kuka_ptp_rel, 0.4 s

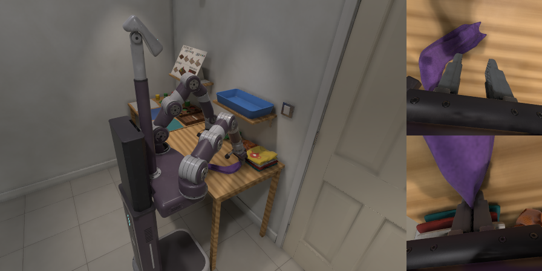R joints -27 68 -3 80 -33 16 57, 586 38 30, 39 2 -92, -1 100 2, 7. L joints -4 34 -3 127 0 23 -1, 398 163 136, 0 0 -100, 9 100 0, 38. Torso joints 682. Base. Camera -328 -836 951, 48 72 -50, 84 -55 2

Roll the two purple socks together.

R: PTP_REL {A1 0.49, A2 -4.90, A3 0.92, A4 4.89, A5 -0.23, A6 -2.38, A7 -0.55}
R: GRIP(6.8)
L: PTP_REL {A1 -0.46, A2 -1.40, A3 0.19, A4 0.69, A5 -0.78, A6 -0.66, A7 12.62}
